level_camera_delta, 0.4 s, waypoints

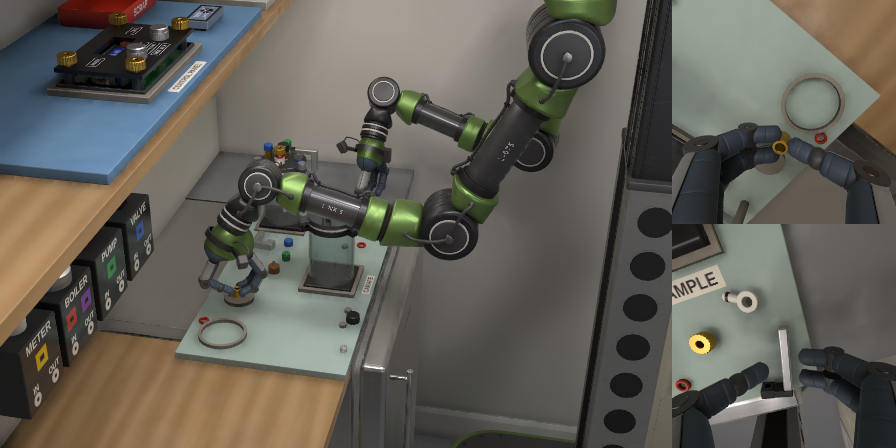R 82 1066 2026, 0 100 0, 40 0 92, 28, tips 0 -23 129, 12 22 130, -12 22 130. L -183 1033 1576, 7 100 3, -94 7 -32, 5, tips 0 11 129, 12 -11 131, -12 -11 131. Base. Camera 1117, 0 49 87, 100 0 0

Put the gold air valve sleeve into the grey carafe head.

R500500500t500500500i500500500m500500500 L584397603500532499495t500496498i500502499m500504498 B500500500
